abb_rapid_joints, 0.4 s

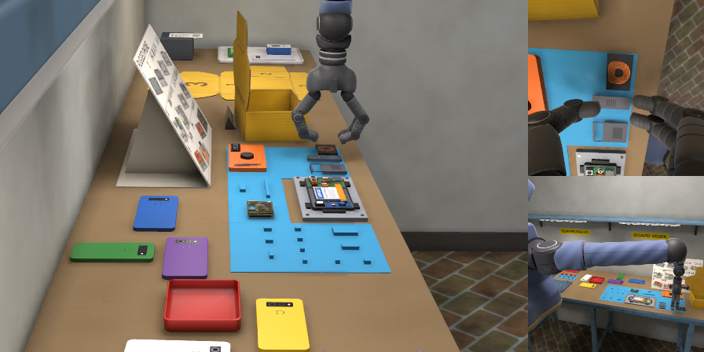R joints 98 59 -123 76 -66 10 -87, 781 -666 45, -1 1 -100, -97 -26 0, 45, tips 0 -35 159, 15 33 160, -15 32 160. Torso joints 745. Base. Camera 514 1229 622, 20 -92 -33, -97 -22 3
MoveAbsJ [98.2,59.3,-122.7,76.2,-65.9,10.2,-87.3], vmax, fine, tool0;
g_MoveTo 44.6;
Set_thumb [0.0,-34.5,158.7];
Set_index [15.2,32.7,160.2];
Set_middle [-15.2,32.5,159.9];
Set_torso [745.3];
Set_base [0.0,0.0,0.0];

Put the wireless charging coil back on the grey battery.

MoveAbsJ [96.0,58.1,-123.3,67.9,-64.6,12.9,-93.2], vmax, fine, tool0;
g_MoveTo 44.8;
Set_thumb [0.0,-35.0,158.8];
Set_index [15.2,33.2,159.7];
Set_middle [-15.2,32.0,160.1];
